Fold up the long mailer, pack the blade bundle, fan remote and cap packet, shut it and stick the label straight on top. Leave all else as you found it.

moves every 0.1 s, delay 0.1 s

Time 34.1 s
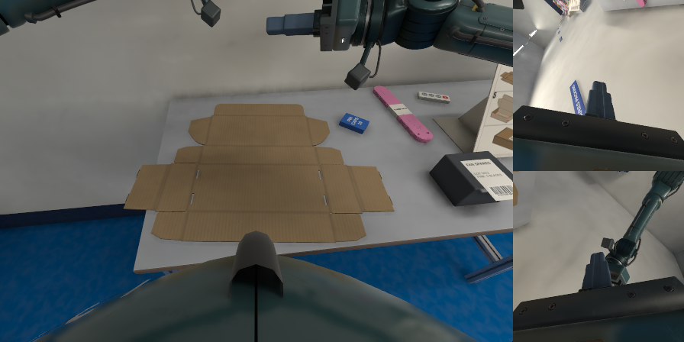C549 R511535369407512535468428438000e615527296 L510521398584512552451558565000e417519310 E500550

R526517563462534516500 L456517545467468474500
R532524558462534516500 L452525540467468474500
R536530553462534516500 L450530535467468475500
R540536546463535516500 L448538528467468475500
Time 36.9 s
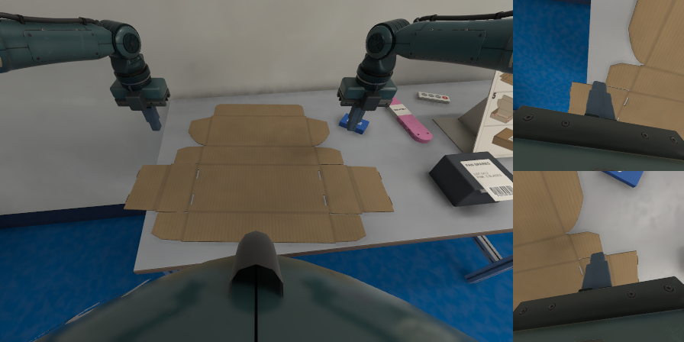C549 R568600375500600500600500499000e597524309 L438600376500600500600500499000e410524308 E500550

hold
hold
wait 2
L499500501
hold
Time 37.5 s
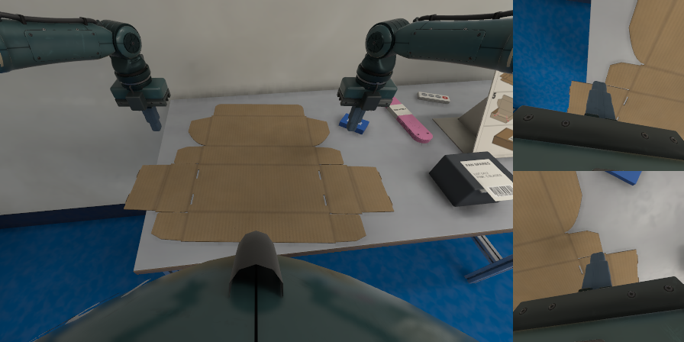C549 R568600375500600500600500499000e597524309 L438600376500600500600500499000e410524308 E500550

L500500501
hold
hold
R501503500 L500503499e502497501
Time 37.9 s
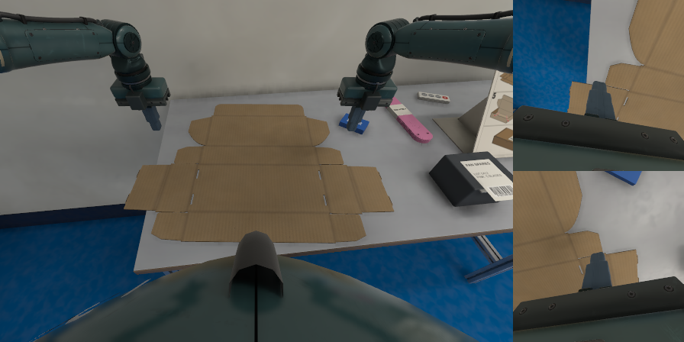C549 R568600375500600500600500499000e597524309 L438599376500600500600500499000e411524309 E500550

R504519497 L502519497
R509537494e504514500 L505536495
R511548493e503519501 L506547493499499500500
R510545494 L506545494
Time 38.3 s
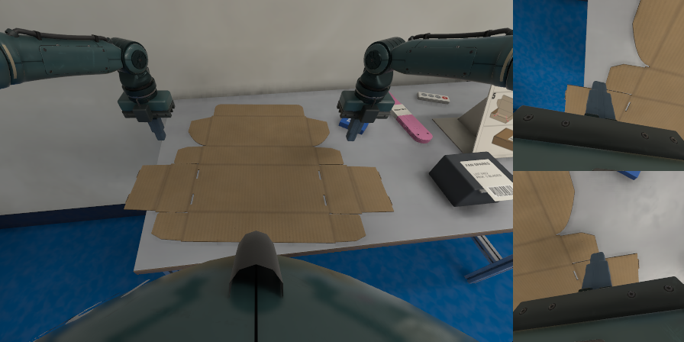C549 R570612373500600500600500499000e598529309 L440612374500600500600500499000e412529310 E500550

R507534496 L503534496
R503523498 L502522498
R500516500 L500516500
R499515500e498505501 L499515500e500514500
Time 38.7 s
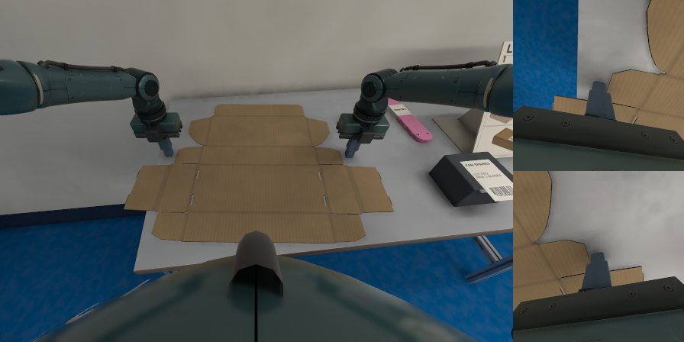C549 R572624372500600500600500500000e598536309 L441623373500600500600500500000e414536311 E500550

R499509501e498504501 L499509501e499511499
Re498503501
R500507500
hold
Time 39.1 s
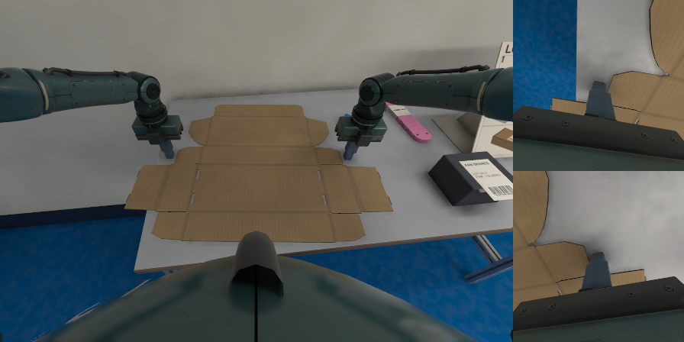C549 R572624373500600500600500499000e597536311 L441624374500600500600500500000e413537312 E500550

R499507500 L500508500
R493505500 L506506500
R488503500 L511504500
R486500500 L513501500
R490496500 L509497500
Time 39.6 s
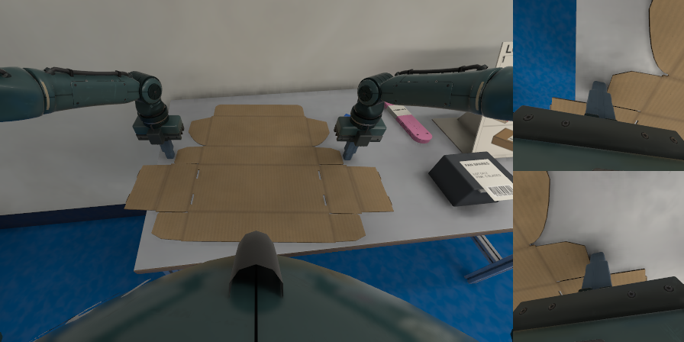C549 R570624372501600500600499499000e596536311 L443623374499600500600501500000e414537312 E500550

R491486500 L509487500
R488475499 L512475500
R482471499 L518471500
R477476499 L523475500
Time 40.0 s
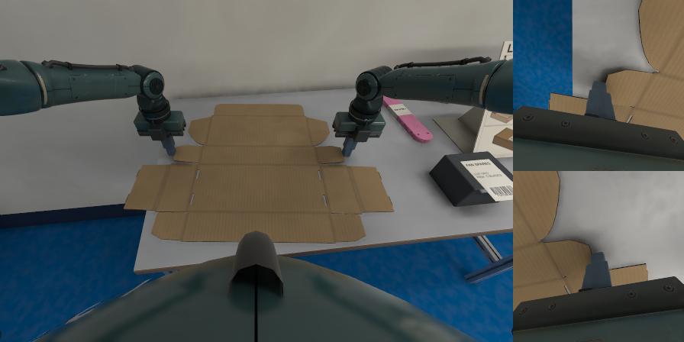C549 R569618372502600500600498499000e597531310 L444617374498600500600502500000e414533311 E500550

R471484500 L529484500
R466492499e485493506 L535492500e515493506
R463502499e482498508 L538501500
R468506501e482500507 L533506500
